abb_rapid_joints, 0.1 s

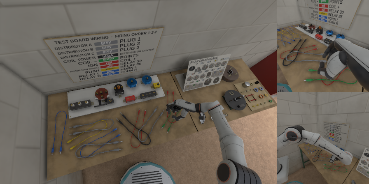R joints 29 52 73 24 87 -101, 662 -122 107, -30 44 -85, 82 57 0, 8, tips 25 45 155, 25 88 157, 9 61 105, -14 57 94, -31 56 85. Torso joints 539. Base. Camera 445 240 989, 43 -14 -89, -9 -99 11
MoveAbsJ [29.2,51.8,72.6,23.9,87.3,-101.4], vmax, fine, tool0;
g_MoveTo 8.3;
Set_thumb [24.5,45.1,154.7];
Set_index [24.8,88.1,156.8];
Set_middle [8.9,61.5,105.3];
Set_ring [-14.0,57.2,94.0];
Set_little [-30.6,55.8,85.0];
Set_torso [539.4];
Set_base [0.0,0.0,0.0];

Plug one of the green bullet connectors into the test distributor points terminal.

MoveAbsJ [30.1,50.6,76.6,23.4,87.0,-110.4], vmax, fine, tool0;
g_MoveTo 8.1;
Set_thumb [24.5,44.9,154.9];
Set_index [24.4,88.2,156.8];
Set_middle [8.8,61.5,105.4];
Set_ring [-14.1,57.2,94.0];
Set_little [-30.3,55.8,85.2];
